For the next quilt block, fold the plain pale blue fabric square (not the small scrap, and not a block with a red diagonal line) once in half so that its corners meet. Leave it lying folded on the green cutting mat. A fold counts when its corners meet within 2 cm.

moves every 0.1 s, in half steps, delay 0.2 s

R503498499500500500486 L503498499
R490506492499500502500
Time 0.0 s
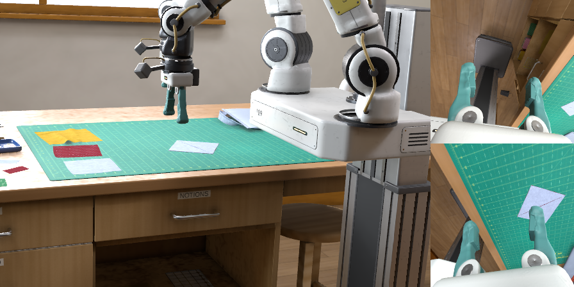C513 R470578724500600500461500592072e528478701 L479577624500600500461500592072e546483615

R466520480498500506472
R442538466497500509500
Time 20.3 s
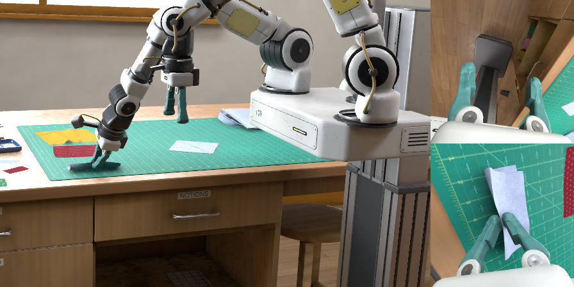C513 R426623690462589527464459584002e490513664 L479577624500600500461500592072e546483615

hold
R502498501500498500522
R504494501
R512474496492498497500
R523452493484500492540
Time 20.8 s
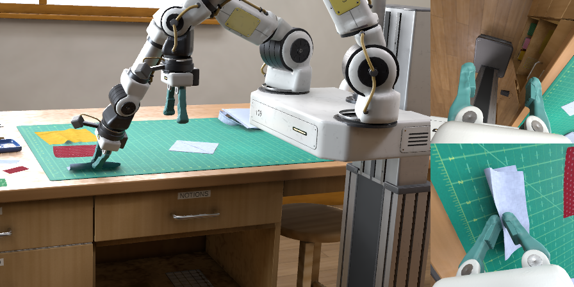C513 R426623690462589526463460584002e490513664 L479577624500600500461500592072e546483615

R540430505474502489525
R554418522467500485524
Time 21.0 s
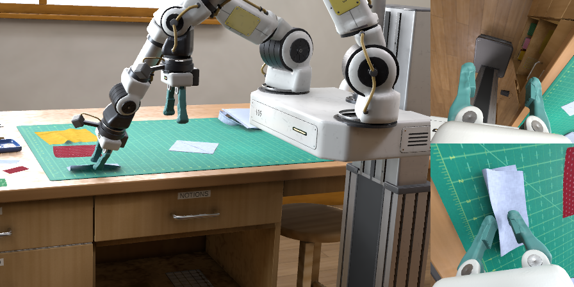C513 R427622690463589525462461584023e490511666 L479577624500600500461500592072e546483615

R563416540463500484500
R565420551463500484511
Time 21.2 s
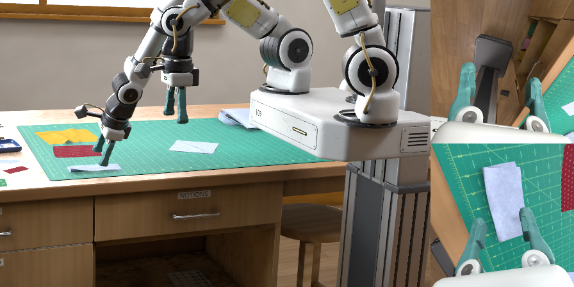C513 R430616690466592518462469587048e492503674 L479577624500600500461500592072e546483615

R557434551468500487500
R546448541476498490500
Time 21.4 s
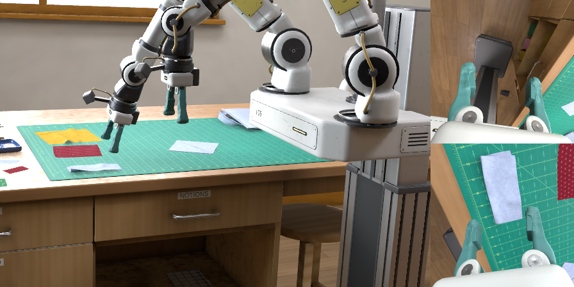C513 R435608693471595507460481590063e496494688 L479577624500600500461500592072e546483615

R528470522485498493500
hold
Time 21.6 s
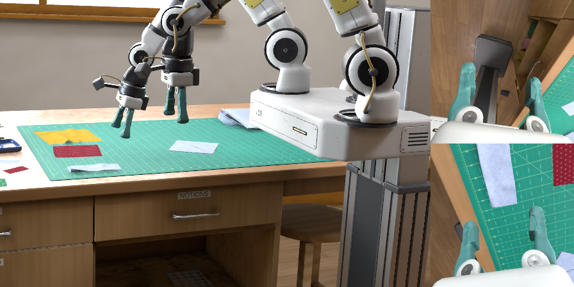C513 R441601698475597497460493591072e503489701 L479577624500600500461500592072e546483615

hold
R502498501498500499500
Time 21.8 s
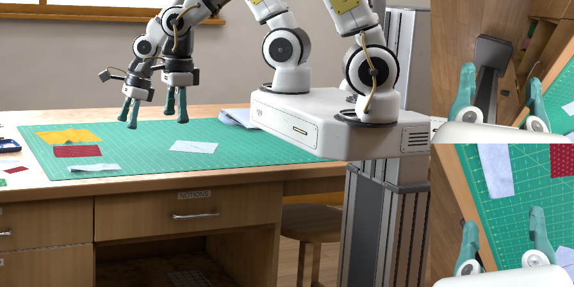C513 R444598701477597491459499591072e507487706 L479577624500600500461500592072e546483615

hold
hold
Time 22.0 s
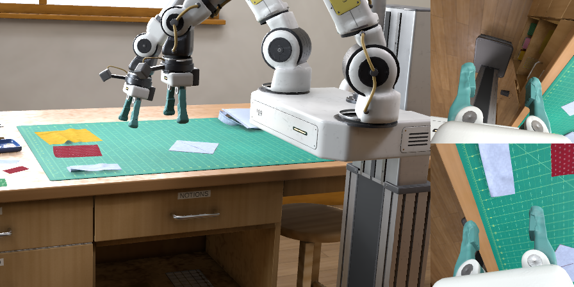C513 R444598701478597491459500591072e507487706 L479577624500600500461500592072e546483615

hold
hold
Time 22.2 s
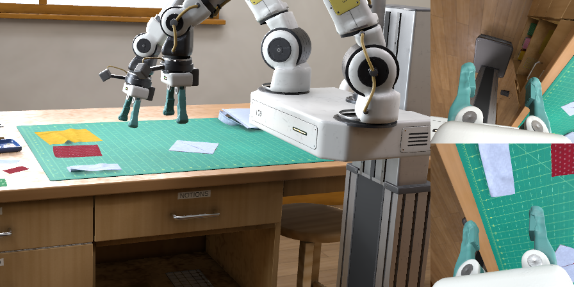C513 R444598701478597490459500591072e507487707 L479577624500600500461500592072e546483615

hold
hold
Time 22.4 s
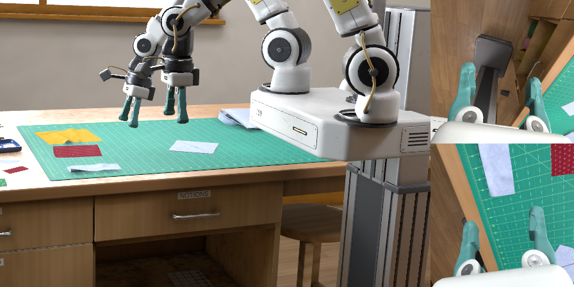C513 R444597701478597490459500591072e507487707 L479577624500600500461500592072e546483615

hold
hold
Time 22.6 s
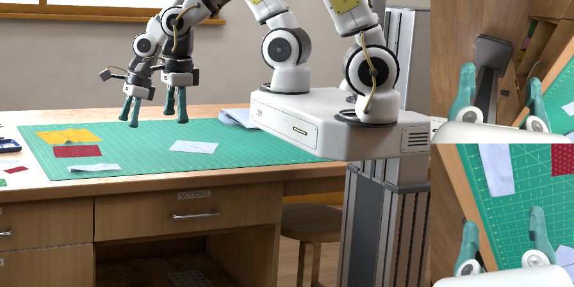C513 R444597701478597490459500591072e507487707 L479577624500600500461500592072e546483615

hold
hold
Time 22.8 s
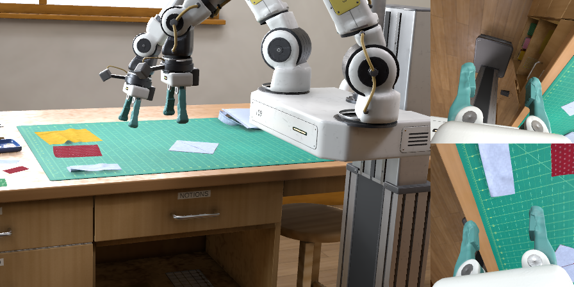C513 R444598701478597490459500591072e507487707 L479577624500600500461500592072e546483615

hold
hold
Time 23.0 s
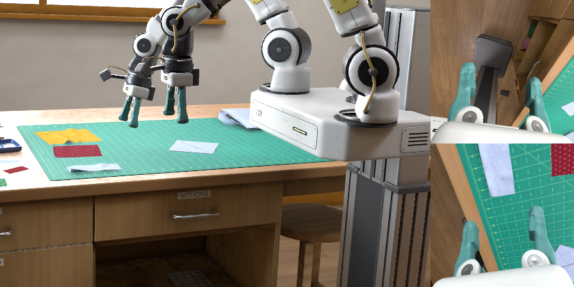C513 R444597701478597490459500591072e507487707 L479577624500600500461500592072e546483615

done
